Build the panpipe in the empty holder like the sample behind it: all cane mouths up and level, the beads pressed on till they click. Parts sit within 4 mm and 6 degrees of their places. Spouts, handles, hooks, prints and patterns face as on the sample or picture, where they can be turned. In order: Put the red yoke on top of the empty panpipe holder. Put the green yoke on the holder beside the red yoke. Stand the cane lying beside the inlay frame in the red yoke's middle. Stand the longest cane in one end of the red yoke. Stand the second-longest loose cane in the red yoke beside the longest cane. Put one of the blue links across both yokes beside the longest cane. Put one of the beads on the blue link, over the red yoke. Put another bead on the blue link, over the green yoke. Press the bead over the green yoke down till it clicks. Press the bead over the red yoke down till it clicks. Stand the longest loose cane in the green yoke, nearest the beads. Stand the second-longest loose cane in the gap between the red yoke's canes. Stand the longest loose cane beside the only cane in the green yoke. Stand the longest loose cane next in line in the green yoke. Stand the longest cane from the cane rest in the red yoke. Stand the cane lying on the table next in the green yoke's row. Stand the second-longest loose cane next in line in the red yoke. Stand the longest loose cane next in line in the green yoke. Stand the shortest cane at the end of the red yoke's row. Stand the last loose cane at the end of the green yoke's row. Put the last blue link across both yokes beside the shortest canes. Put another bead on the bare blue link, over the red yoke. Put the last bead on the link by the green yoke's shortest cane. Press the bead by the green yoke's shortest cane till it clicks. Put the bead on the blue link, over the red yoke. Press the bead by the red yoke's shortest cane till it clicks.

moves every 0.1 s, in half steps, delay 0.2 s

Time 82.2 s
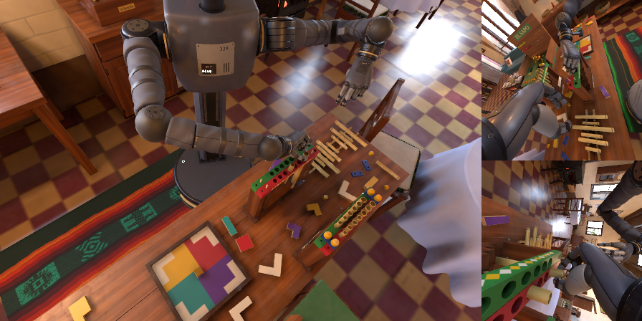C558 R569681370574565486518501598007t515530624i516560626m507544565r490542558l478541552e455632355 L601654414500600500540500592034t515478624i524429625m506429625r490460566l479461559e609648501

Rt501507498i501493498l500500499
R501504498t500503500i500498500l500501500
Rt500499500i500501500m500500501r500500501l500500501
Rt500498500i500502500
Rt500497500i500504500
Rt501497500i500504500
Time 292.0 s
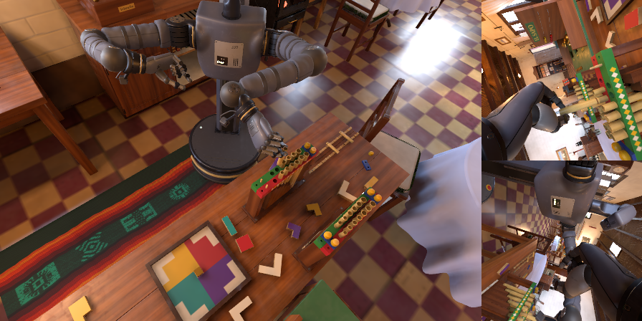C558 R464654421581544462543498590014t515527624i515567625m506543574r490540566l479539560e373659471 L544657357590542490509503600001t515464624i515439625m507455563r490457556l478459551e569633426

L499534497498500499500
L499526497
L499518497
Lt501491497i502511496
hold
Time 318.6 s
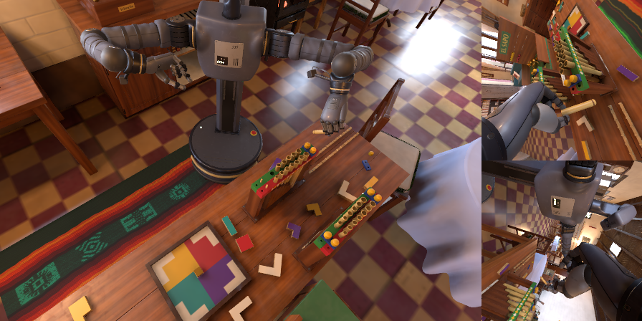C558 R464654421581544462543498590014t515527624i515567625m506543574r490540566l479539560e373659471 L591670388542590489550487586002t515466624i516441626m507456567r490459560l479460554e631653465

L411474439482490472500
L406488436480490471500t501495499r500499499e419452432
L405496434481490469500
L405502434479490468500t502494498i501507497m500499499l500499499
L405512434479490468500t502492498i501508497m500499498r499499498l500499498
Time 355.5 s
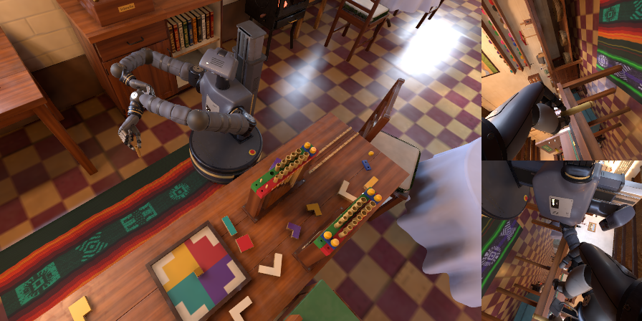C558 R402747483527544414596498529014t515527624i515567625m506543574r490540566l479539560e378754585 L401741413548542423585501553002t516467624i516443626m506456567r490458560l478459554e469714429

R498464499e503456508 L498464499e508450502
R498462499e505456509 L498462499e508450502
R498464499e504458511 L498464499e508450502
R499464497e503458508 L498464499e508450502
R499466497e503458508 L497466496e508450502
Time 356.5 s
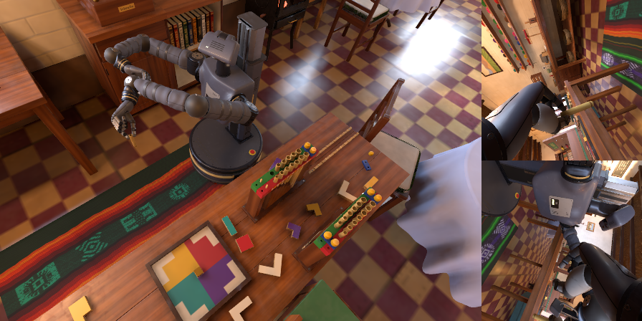C558 R402726483527544414596498529014t515527624i515567625m506543574r490540566l479539560e378732585 L401720413548542423585501553002t516467624i516443626m506456567r490458560l478459554e469693429

R498472499e505458513 L498472499e507450499
R499480497e505470513 L496482498e507462499
R499492497e504484511 L497492496e509476500
hold
R498500499
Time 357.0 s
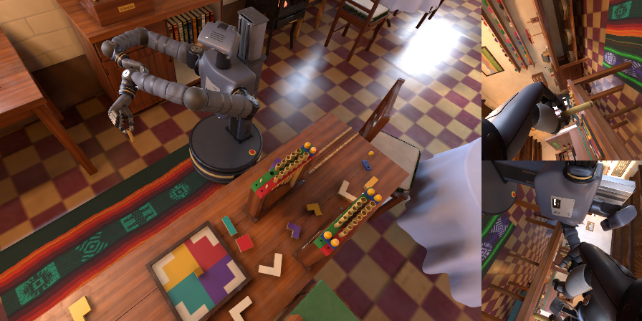C558 R402718483527544414596498529014t515527624i515567625m506543574r490540566l479539560e378723585 L401712413548542423585501553002t516467624i516443626m506456567r490458560l478459554e468683428

hold
hold
hold
R496500498 L498500499
R498494499e504488511 L498494499e508480502
R499484497e504478511 L498484499e508470502
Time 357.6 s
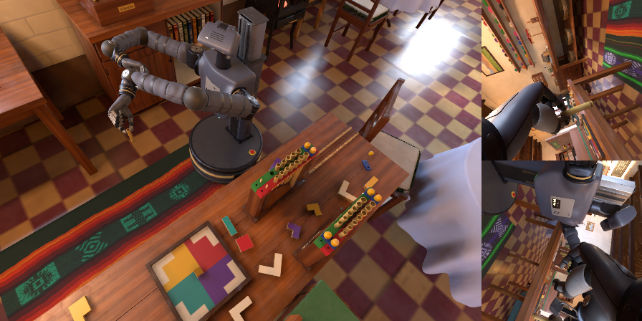C558 R402718483527544414596498529014t515527624i515567625m506543574r490540566l479539560e378722585 L401712413548542423585501553002t516467624i516443626m506456567r490458560l478459554e468683429

R499474497e504468511 L498474499e508460502
R498466499e504460511 L496466498e508454502
R498458499e505456509 L496460498e508448502
R498450499e503452508 L498452499e510444502
R497452496e503452508 L498452499e510444502
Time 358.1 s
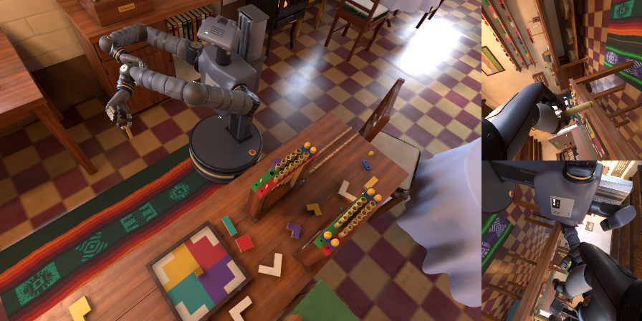C558 R402711483527544414596498529014t515527624i515567625m506543574r490540566l479539560e378717585 L401705413548542423585501553002t516467624i516443626m506456567r490458560l478459554e468677429

R497456496e505452509 L498456499e510446502
R498462499e504458511 L496464498e509450500
R498462499e504458511 L496464498e509450500
R498464499e505458513 L496464498e509448500
R497462496e506454511 L499462497e509446500
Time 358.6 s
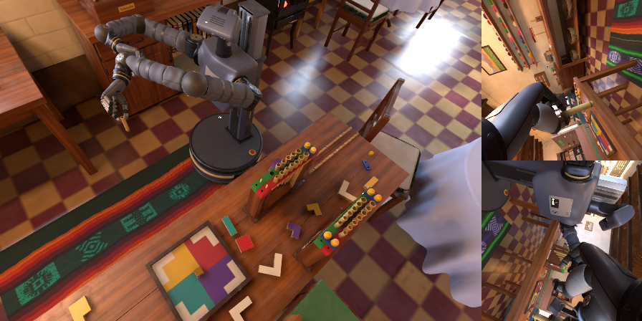C558 R402698483527544414596498529014t515527624i515567625m506543574r490540566l479539560e377705584 L401693413548542423585501553002t516467624i516443626m506456567r490458560l478459554e468666429

R496460498e504454511 L499460497e511446501
R498460499e504456511 L498462499t500493498e511448501
R499462497e506458511 L496464498e508448502
R499462497e504456511 L496462498e508448502
R496462498e506456511 L496462498e509448500
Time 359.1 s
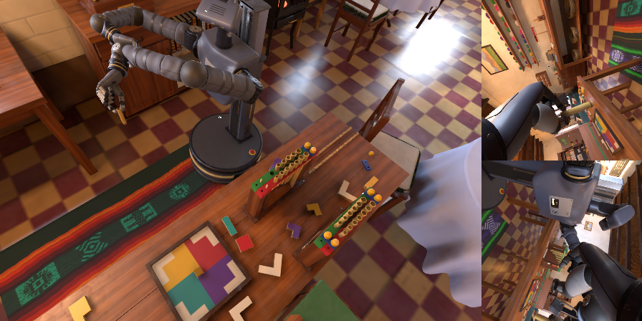C558 R402687483527544414596498529014t515527624i515567625m506543574r490540566l479539560e377694584 L401682413548542423585501553002t516467624i516443626m506456567r490458560l478459554e468654429

R498460499e505454513 L498460499e509446500
R498458499e505452513 L498458499e511444501
R499462497e505454513 L496462498e511446501
R497462496e505456513 L497464496e509448500
R496460498e504456511 L496460498e511446501
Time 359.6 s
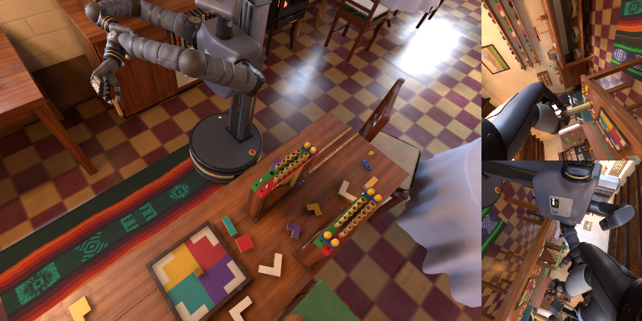C558 R402676483527544414596498529014t515527624i515567625m506543574r490540566l479539560e377683584 L401670413548542423585501553002t515467624i516443626m506456567r490458560l478459554e468643429

R496460498e505456513 L496460498e511446501
R498462499e505456513 L498462499e511446501
R499462497e505456513 L498464499e509448500
R497460496e505456513 L497460496e511446501
R497462496e505456513 L497462496e511448501
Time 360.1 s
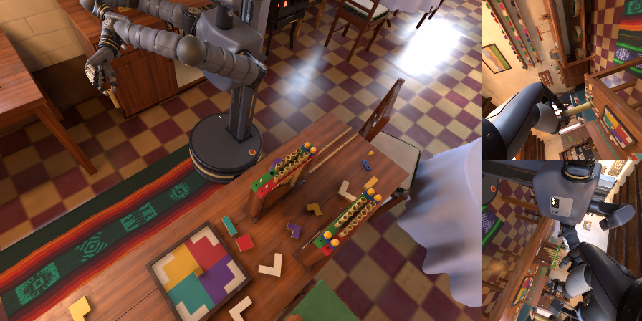C558 R402665483527544414596498529014t515527624i515567625m506543574r490540566l479539560e377671584 L401659413548542423585501553002t515467624i516443626m506456567r490458560l478459554e468632429

R498466499e505460513 L496466498e509450500
R498472499e506462516 L496474498e507452499
R496480498e506468516 L496482498e507458499
R496490498e506480516 L496492498e509472500
hold
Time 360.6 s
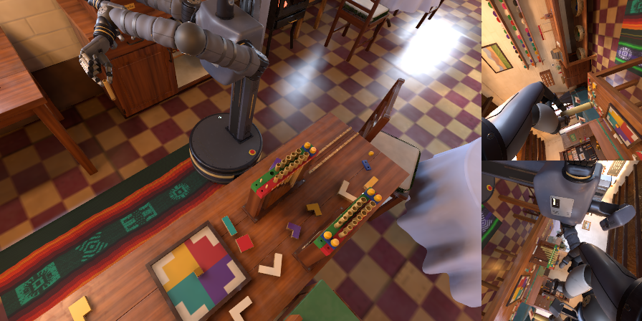C558 R402655483527544414596498529014t515527624i515567625m506543574r490540566l479539560e377661584 L401650413548542423585501553002t515467624i516443626m506456567r490458560l478459554e468622429

hold
hold
L498500499
hold
B500500502
R497502496 B500500509
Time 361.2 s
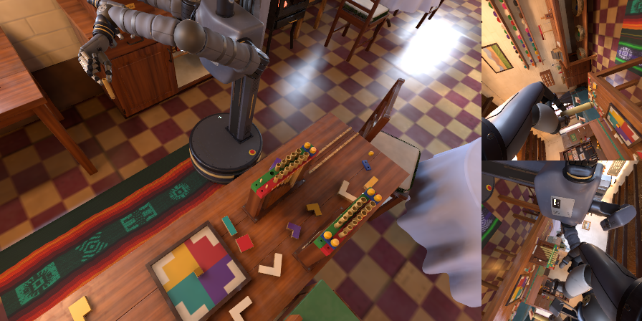C558 R402655483527544414596498529014t515527624i515567625m506543574r490540566l479539560e378659585 L401649413548542423585501553002t515467624i516443626m506456567r490458560l478459554e468620429

B500500520
L498502495 B500500532
R501502494 B500500542
B500500550
L500504496 B500500558
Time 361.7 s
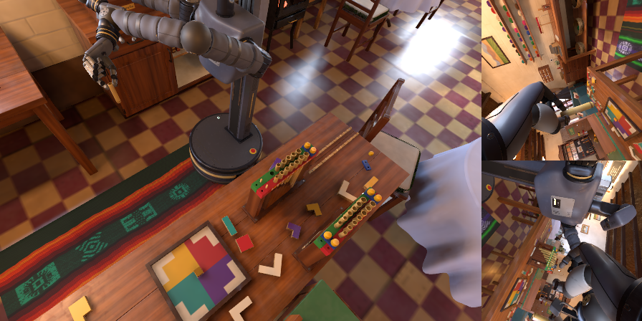C558 R405655476533544416594498535014t515527624i515567625m506543574r490540566l479539560e374659578 L409649407553542426581501559002t515467624i516443626m506456567r490458560l478459554e473620427

L499504497500498500500 B500500565
L499502497 B500500570
R500502496 L499502497 B501500574
B501500579
B500500582
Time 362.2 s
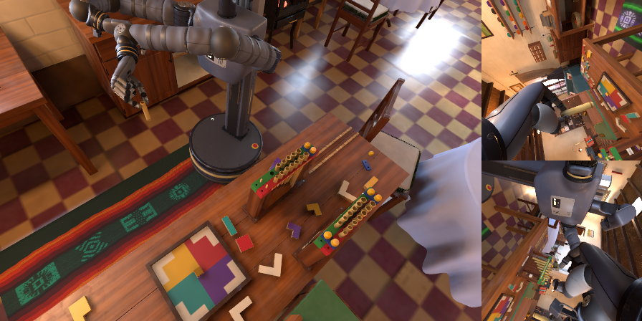C558 R418655455551544426583498556014t515527624i515567625m506543574r490540566l479539560e366659548 L438649388569542441564501577002t515467624i516443626m506456567r490458560l478459554e495620423

L500502496 B499500582
B499500582
B500500579
B500500575
B500500569
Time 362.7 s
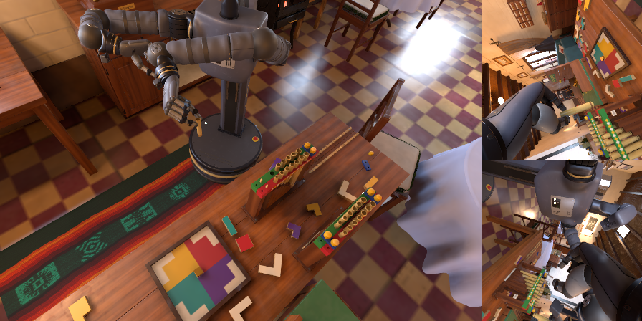C558 R443655433571544445562498578014t515527624i515567625m506543574r490540566l479539560e364659506 L482649375584542464539501592002t515467624i516443626m506456567r490458560l478459554e525620425

B500500563
B500500556
L496502498 B500500548
R497502496 B500500538
B500500528
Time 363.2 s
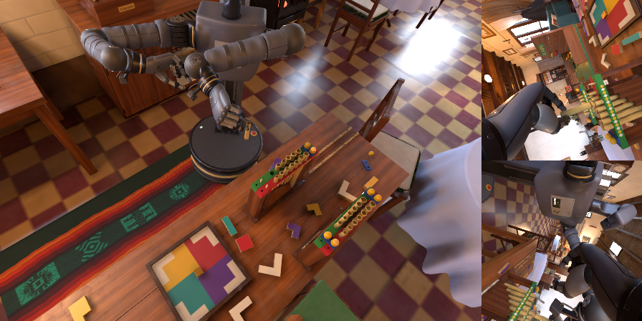C558 R466655421582544463542498591014t515527624i515567625m506543574r490540566l479539560e373659472 L518649374590542485516501599002t515467624i516443626m506456567r490458560l478459554e549620433

R496502500 L496502500 B501500519
L496500505
L496498509
hold
hold
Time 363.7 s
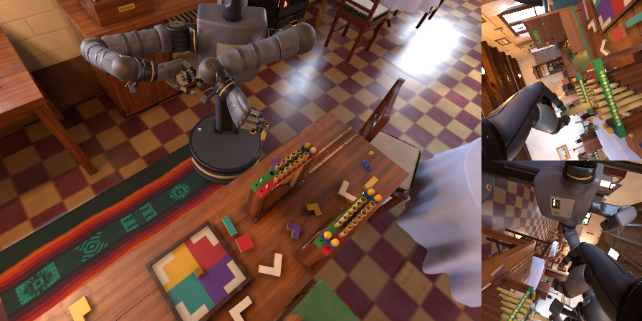C558 R473655417584544469535498594014t515527624i515567625m506543574r490540566l479539560e377659461 L528649374590542492508501600002t515467624i516443626m506456567r490458560l478459554e557619438

hold
R498504495
hold
hold
hold
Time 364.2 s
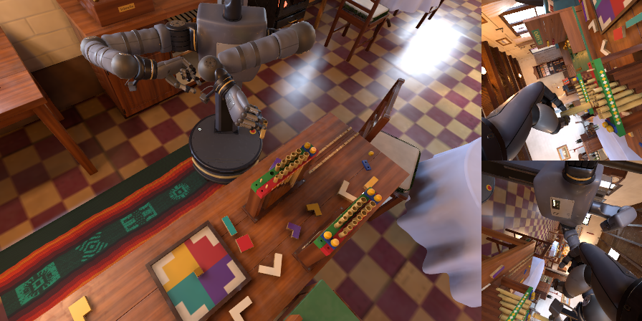C558 R473654418584544469535498594014t515527624i515567625m506543574r490540566l479539560e377659462 L528649375590542492509501600002t515467624i516443626m506456567r490458560l478459554e557619438

hold
hold
L502502490500502500500
L509504480500504500500
L522516457502510501500
L532532436502516501500
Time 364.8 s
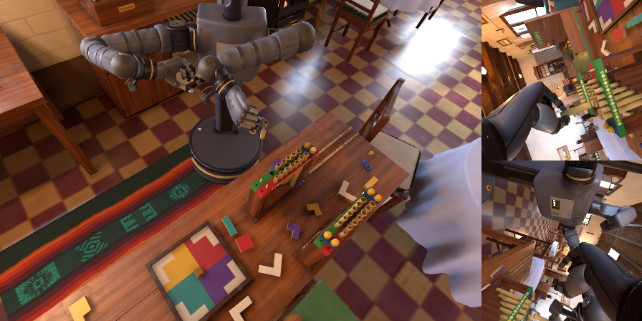C558 R473654418584544469535498594014t515527624i515567625m506543574r490540566l479539560e377659462 L528649374590542491510501600002t515467624i516443626m506456567r490458560l478459554e557619438

L540544424502518501500
L540548424501518503500t502493498
L531538439499514502500t502492498i501508498m500500499r500500499e528518491
L520526461500510500500t502491497i501509497m500500498r500499498l501500499e517508497
L508512484t501490497i501510497m500500497l500499498
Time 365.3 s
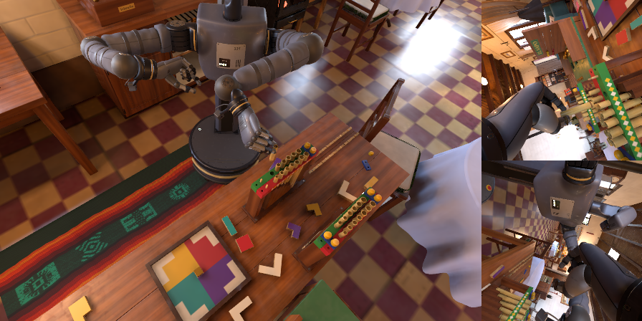C558 R473654418584544469535498594014t515527624i515567625m506543574r490540566l479539560e377659462 L537657357588543479523500597002t516467624i516443626m506456567r490458560l478459554e565625434

L501506494t501493498i501507498r500499498
Lt501494498i501506498m500499500r501500500l501500500
Lm500500501r500501501
Lm500500502l501501501
L500508500l500500501
L500516500
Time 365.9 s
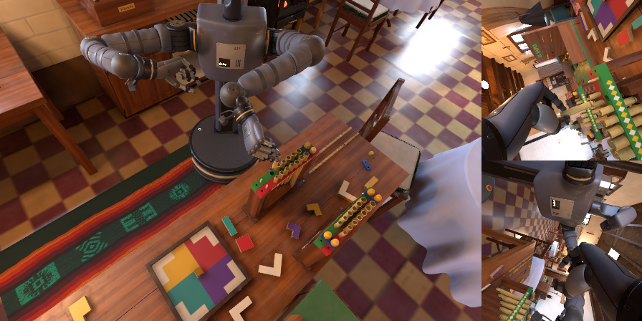C558 R473654418584544469535498594014t515527624i515567625m506543574r490540566l479539560e377659462 L538659353587543477526500597003t516467624i516444626m506455565r490458558l479459552e567627433

L498528499
L498534499498500499500
L498534499
L501530498
L501520498
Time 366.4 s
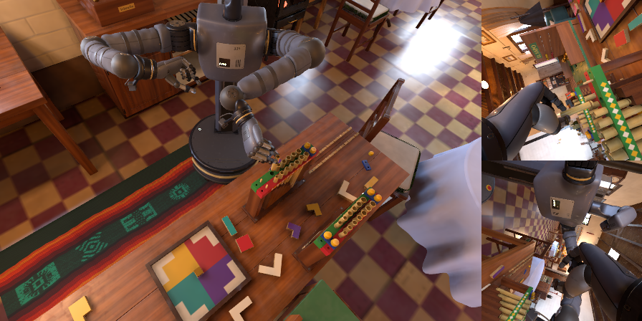C558 R473654418584544469535498594014t515527624i515567625m506543574r490540566l479539560e377659462 L538664354587543476526501597002t516467624i516444626m506456566r490459559l478459553e567628433

L499512497
Lt500494499r500500501
hold
hold
hold
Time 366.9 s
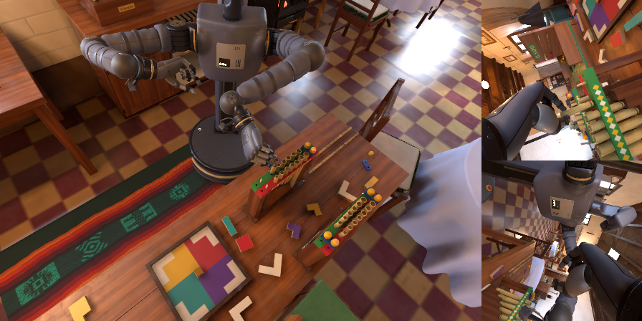C558 R473654418584544469535498594014t515527624i515567625m506543574r490540566l479539560e377659462 L538668354587542476526501597002t516467624i516444626m506456566r490459559l478459553e567630432

L501504498501500498500
L501508498
L499512497
L499516497
L499518497
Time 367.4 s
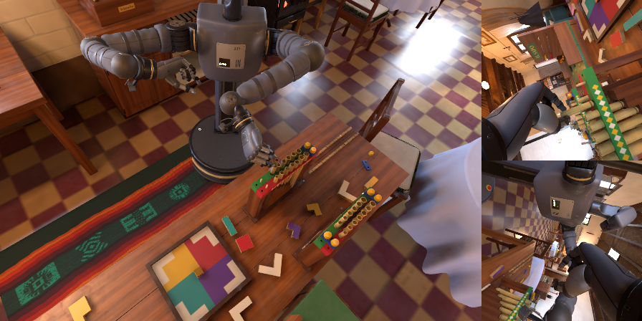C558 R473654418584544469535498594014t515527624i515567625m506543574r490540566l479539560e377659462 L538668354588542476526500597003t516467624i516444626m506456566r490458560l478459554e567630432

L501518498
hold
hold
hold
hold
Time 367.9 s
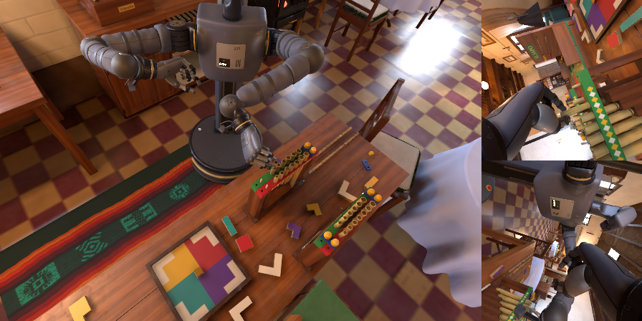C558 R473654418584544469535498594014t515527624i515567625m506543574r490540566l479539560e377659462 L538671354588542476526500597003t516467624i516444626m506456566r490458560l478459554e567632431

hold
L499518497502500501500
L499534497e497506496
L499546497502500501500e497508496
L499548497502500501500t500495499i501505499
L499538497t500498500i500502500
L499522497t500501500i500499500
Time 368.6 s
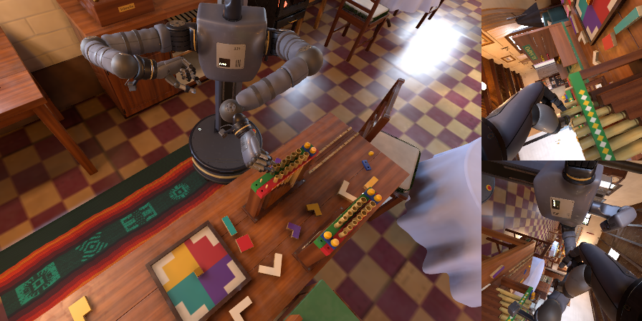C558 R473654418584544469535498594014t515527624i515567625m506543574r490540566l479539560e377659462 L538678354587542477526500597003t516467624i516444626m506456566r490458560l478459554e567633430

Lt500502500i500498500
Lt500503499i500497499
Lt500504500i499496500
Lt500503500i499494500m500500502r500500502l500500502
Lt499499500i499496500m500499503r500502503l500500503
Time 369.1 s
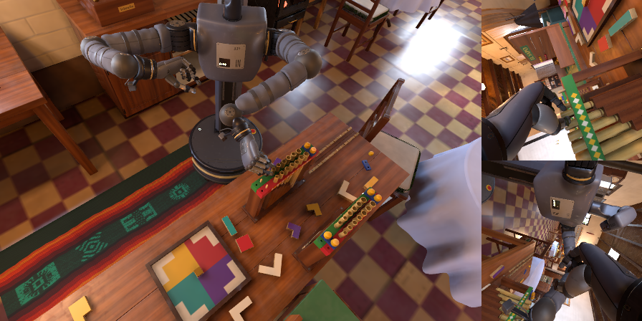C558 R473654418584544469535498594014t515527624i515567625m506543574r490540566l479539560e377659462 L538681354587543477526499597006t516470624i516441626m506455567r490458560l478459554e566636429

L501496498m500499503r500502504
L500488500m500500502
L499476506m500500502r500500502l500500502
L498466514m500500502r500500502
L497460536
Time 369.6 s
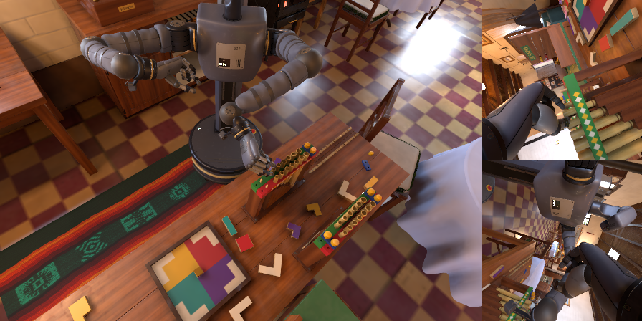C558 R473654418584544469535498594014t515527624i515567625m506543574r490540566l479539560e377659462 L538679354587543477526499597009t515470624i515436626m507455570r490461564l478459557e567635429

L495460559m500500502r500499501l500501501
L492464580m500501501l501502502e520452529
L490470592l501501501e519452531
L489474599m500501501e517458530
L490474601e509448537
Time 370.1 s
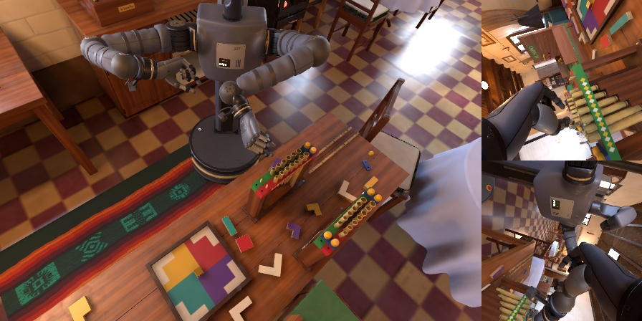C558 R473654418584544469535498594014t515527624i515567625m506543574r490540566l479539560e377659462 L537669369587543476526500596009t515470624i515436626m507455573r490460566l478461559e571627434

L490474601e499440544
L488474602m500500501e492434551
L488474602e481424564
L489474601e477424573
L490476592e478432576
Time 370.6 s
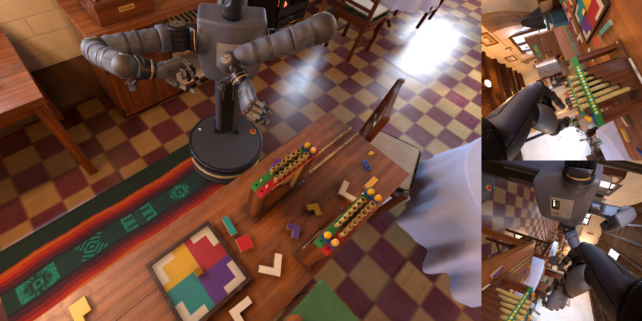C558 R473654418584544469535498594014t515527624i515567625m506543574r490540566l479539560e377659462 L535661396587543476527500596008t515470624i515436626m507456574r490460566l479460559e573613444

L492482580e483448565
L493488558
L495494535
L498498514
hold
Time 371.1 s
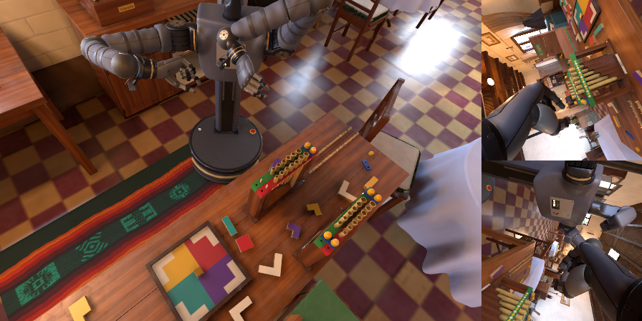C558 R473654418584544469535498594014t515527624i515567625m506543574r490540566l479539560e377659462 L533655417587543476526500596008t515470624i515436626m507456574r490460566l479460559e569598460

hold
hold
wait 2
B503500496
B507500488
B512500479
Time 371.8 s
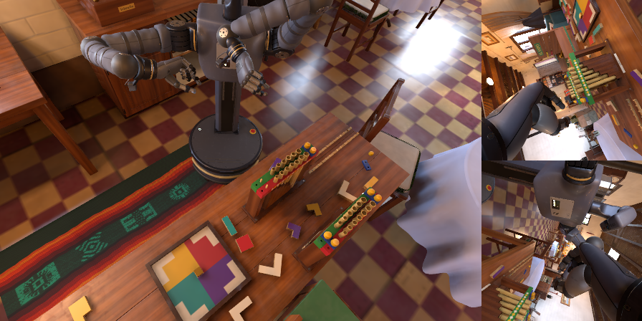C558 R473654418584544469535498593014t515527624i515567625m506543574r490540566l479539560e377659462 L533655418587543477526499597008t515470624i515436626m507456574r490460566l479460559e568598461

L496504494 B517500470
R495504496 B522499463
B527499455
L497504496 B531499449
B535498442
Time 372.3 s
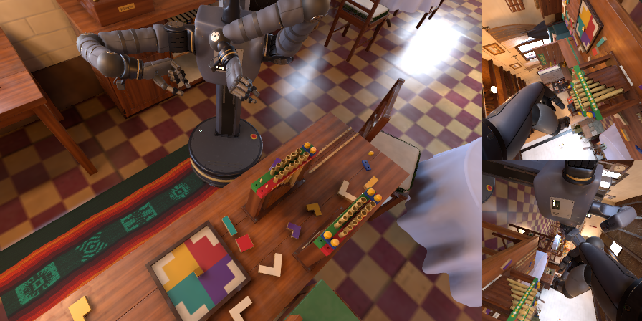C558 R462654413580544460545498589014t515527624i515567625m506543574r490540566l479539560e372659467 L521655407584543468536499593008t515470624i515436626m507456574r490460566l479460559e562598448

L496504498 B538498434
B541497429
L496502500 B543497425
R497504501 B545496421
R497502501 L498502499500502500500 B548496418
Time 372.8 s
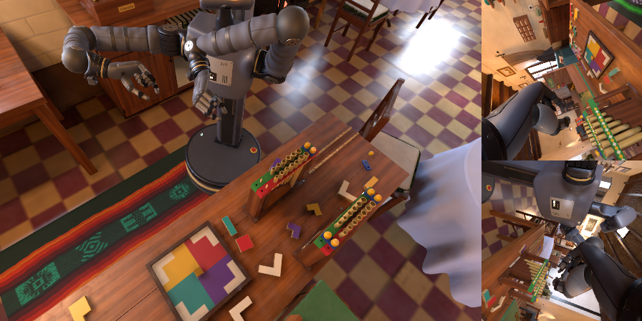C558 R435654406569544443564498576014t515527624i515567625m506543574r490540566l479539560e360659478 L492655386575543449556499583008t515470624i515436626m507456574r490460566l479460559e542598418

B549496419
B549495418
B548495417
B548495420
B547496423
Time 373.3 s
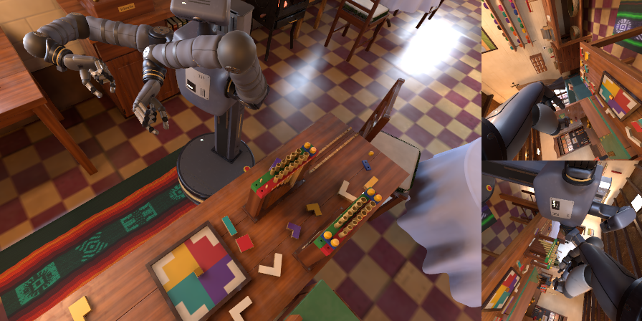C558 R398654407548544424585498553014t515527624i515567625m506543574r490540566l479539560e350659499 L446655371555543428580499560008t515470624i515436626m507456574r490460566l479460559e505598386

B545496424
B543496427
B541496431
R501502503 B538497438
B534497445
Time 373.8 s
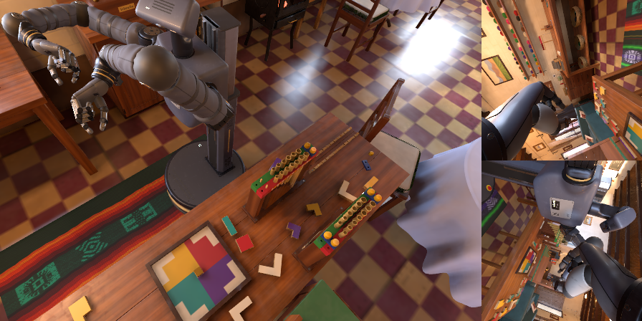C558 R366654418524544414597498526014t515527624i515567625m506543574r490540566l479539560e346659521 L401655370532543415594499535008t515470624i515436626m507456574r490460566l479460559e461598367

B530497452
L504502500 B525498460
B521498470
B516498476
R504502497 L504500497500498500500 B512499483
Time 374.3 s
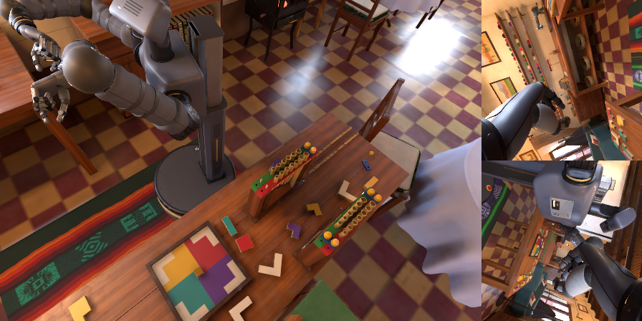C558 R346655431507544411600498506014t515527624i515567625m506543574r490540566l479539560e348659536 L371655377514543411599499515008t515470624i515436626m507456574r490460566l479460559e427598362

R504502497 B506499491
B502499498
B500499503
B500499508
B501499514
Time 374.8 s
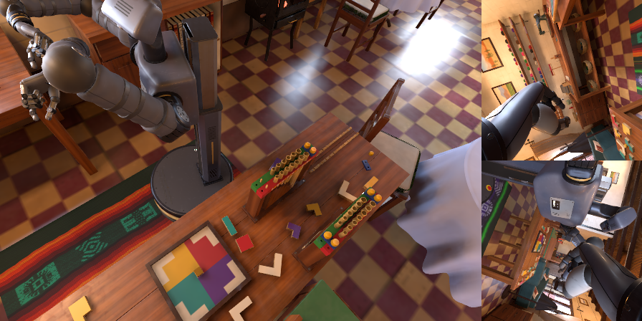C558 R342655434503544410600498502014t515527624i515567625m506543574r490540566l479539560e348659540 L365655378512543410599499512008t515470624i515436626m507456574r490460566l479460559e417598361

B501499520
R499502497 L501504498 B502499527
B502499534
B503499540
L501502498 B503499545
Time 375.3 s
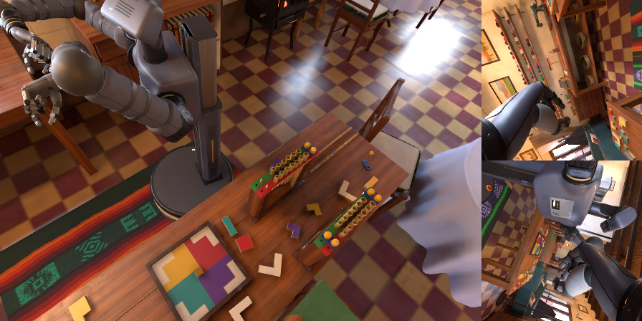C558 R343655426509544411600498509014t515527624i515567625m506543574r490540566l479539560e342659533 L369655372518543411598499519008t515470624i515436626m507456574r490460566l479460559e422598359

B504499550
R501502498 L501502498 B504499555
B505499560
B505499564
B505499569
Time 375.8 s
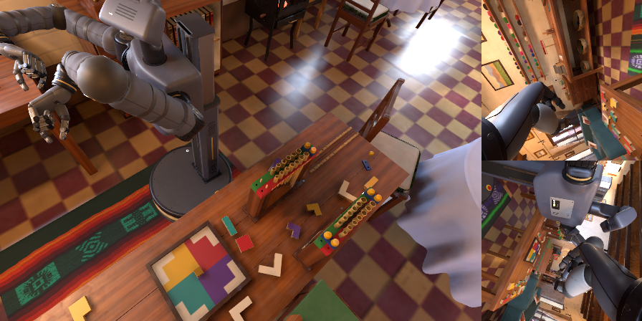C558 R346655406525544414596498527014t515527624i515567625m506543574r490540566l479539560e327659513 L382655358533543416593499537008t515470624i515436626m507456574r490460566l479460559e436598355

B505499573
B506499577
B506499580
R501502498 B507499583
L503502499 B507499585
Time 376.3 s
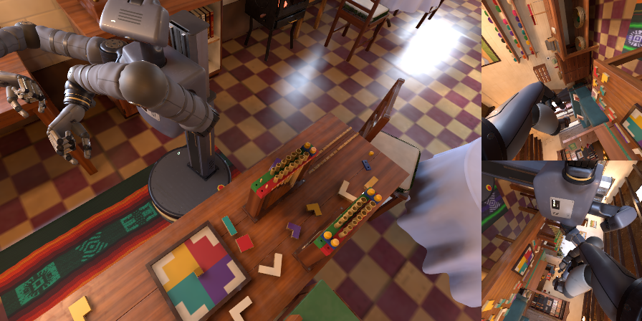C558 R358654379546544423586498551014t515527624i515567625m506543574r490540566l479539560e312659478 L405655342554543427581499559008t515470624i515436626m507456574r490460566l479460559e457598353

B507499588
B506499590
B506499591
B507499591
B507499591
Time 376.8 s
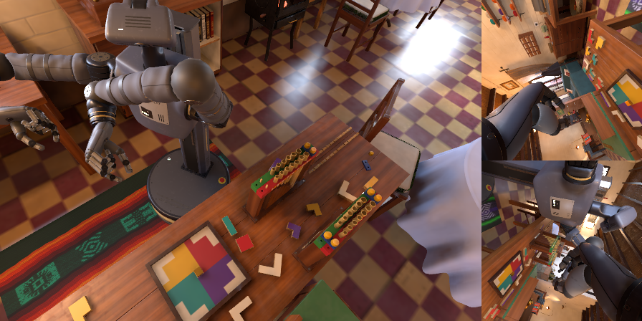C558 R380655352568544441567498575014t515527624i515567625m506543574r490540566l479539560e306659433 L436655331573543447559499581008t515470624i515436626m507456574r490460566l479460559e482598357

B507499592
B507499592
B507499590
B507499589
B507499587
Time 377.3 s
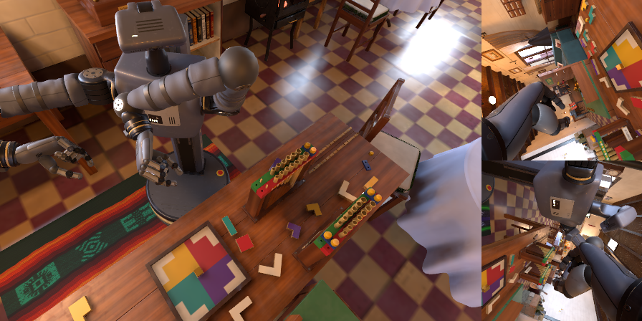C558 R410655333583544466539498592014t515527624i515567625m506543574r490540566l479539560e314659386 L471655331586543473530499595008t515470624i515436626m507456574r490460566l479460559e506598370

B506499584
B506498582
B507498578
B507498575
L498502499 B506498572
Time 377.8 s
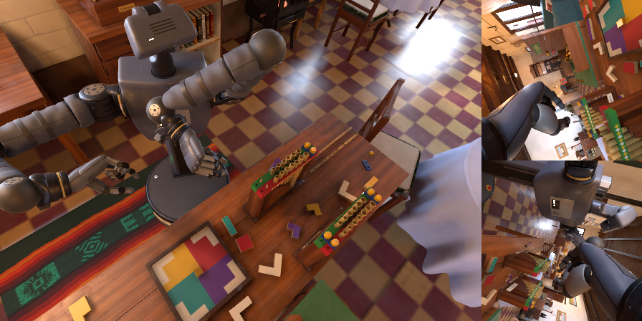C558 R443654325589544492510498599014t515527624i515567625m506543574r490540566l479539560e336659346 L501655341590543500500499600008t515470624i515436626m507456574r490460566l479460559e523598389

B506498568
B506498562
B506498557
B505498552
R498502499 B505498547
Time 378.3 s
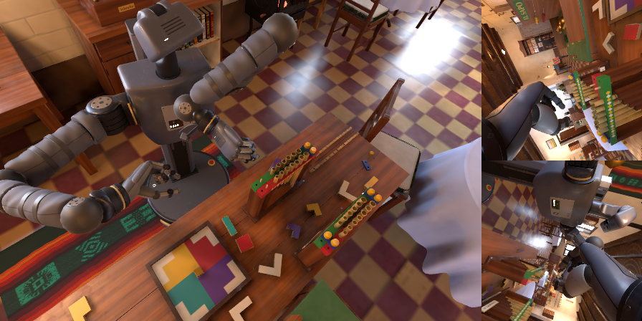C558 R470654326589544514486498599014t515527624i515567625m506543574r490540566l479539560e362659320 L523655355588543522476499597008t515470624i515436626m507456574r490460566l479460559e533598408

B504498542
L498502499 B504497536
B503497529
B503497523
R497502501 B502497517
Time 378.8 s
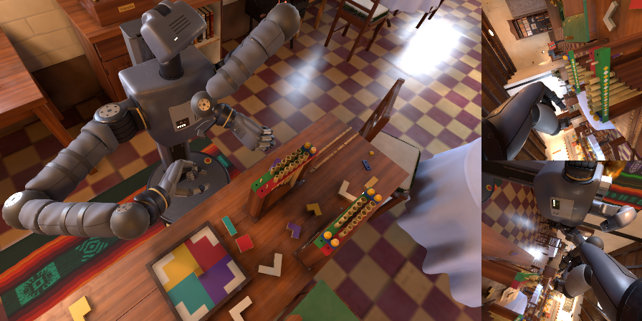C558 R487654329585544527471498596014t515527624i515567625m506543574r490540566l479539560e383659306 L535655366583543535461499592008t515470624i515436626m507456574r490460566l479460559e536598421

R497502501 B502497511
hold
R498502499
hold
hold
